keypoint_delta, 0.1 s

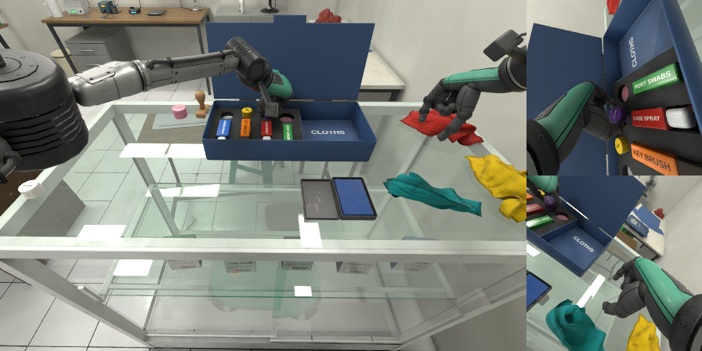R 353 280 421, -14 99 -2, -13 0 99, 33, tips 15 14 125, 15 80 125, 7 43 74, -10 40 66, -21 39 59. L 20 343 589, -23 87 44, -89 0 -46, 17, tips 15 -24 124, 15 -67 126, 7 -45 63, -10 -43 56, -22 -42 51. Base. Head 0 44. Camera 413, 0 71 70, 100 0 0

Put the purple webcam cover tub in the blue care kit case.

R500500500t500500500i500500500m500500500r500500500l501500499 L500503499514501507487501494t500490498i501508498r500500500l500500500 B500500500
